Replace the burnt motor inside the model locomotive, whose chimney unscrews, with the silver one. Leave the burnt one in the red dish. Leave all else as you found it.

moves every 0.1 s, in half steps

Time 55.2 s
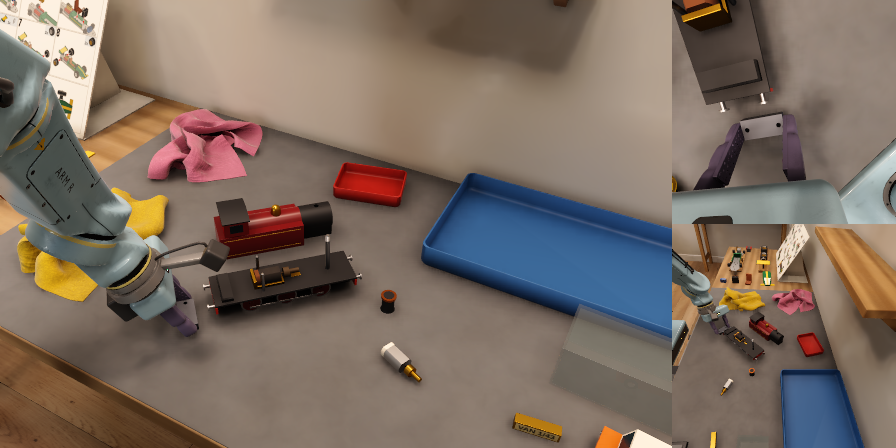C537 R459637379540591512530500405044e444526323

R500500500500500500510
hold
hold
hold
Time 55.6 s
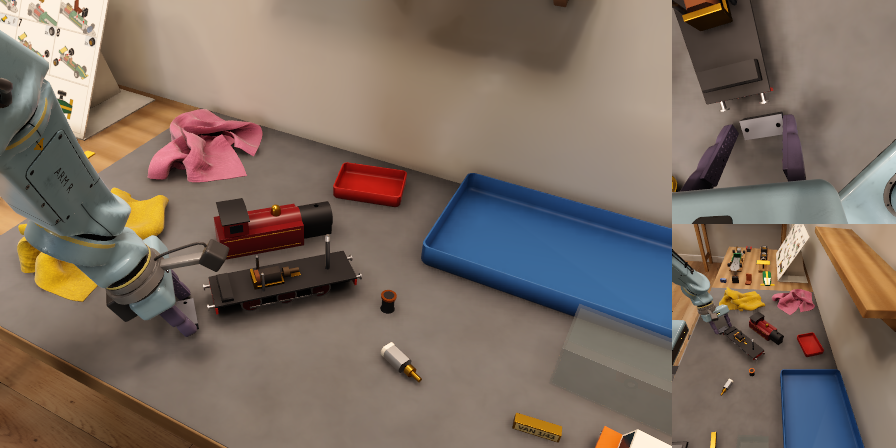C537 R459637379540591512530500405055e444526323

hold
hold
R501498496
R503498493
hold
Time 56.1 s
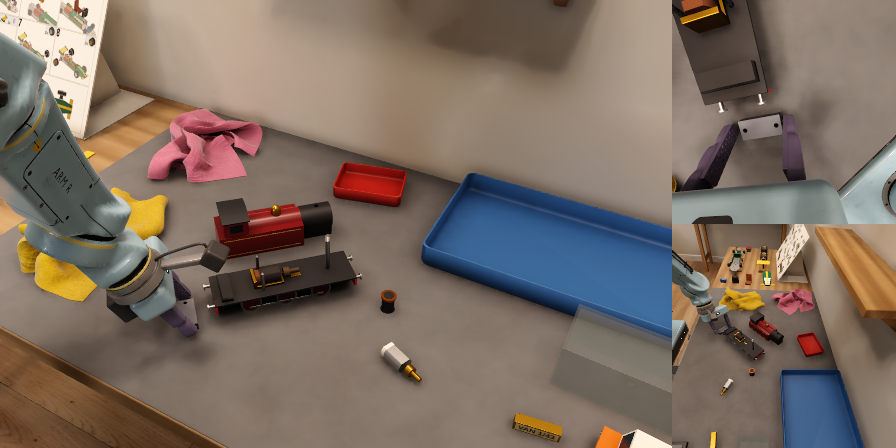C537 R459637378540591512530500405055e443526322

R501500498
hold
hold
R502474501499500502500
R506450502499500504493
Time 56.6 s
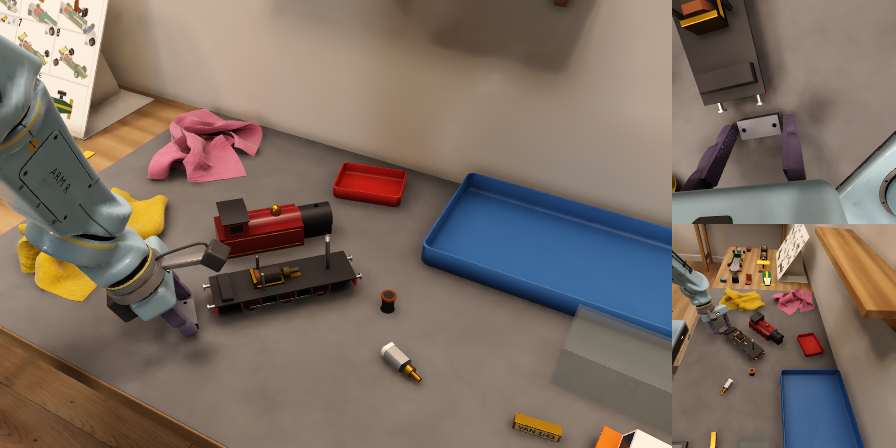C537 R459636378540591512530499405055e441525320

R518442509498500510500
R535442520495500517500
R548452525493500523491
R562470533491500529500
